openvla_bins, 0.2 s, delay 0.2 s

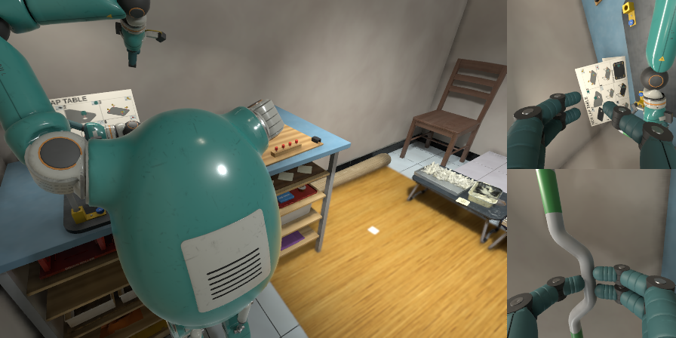R -629 -89 854, -87 20 -46, -4 88 47, 9, tips 0 -16 131, 12 10 131, -12 11 131. L -368 -347 828, -40 17 90, 3 98 -17, 27, tips 0 23 145, 12 -21 147, -12 -21 147. Base. Camera 1466, -1 -84 -54

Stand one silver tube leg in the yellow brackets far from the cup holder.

128 137 134 132 126 130 0 128 128 128 128 128 128 128 128 128 128 128 128 128 128 128 55 128 128 128 128 128 128 128 128 128 128 128 128
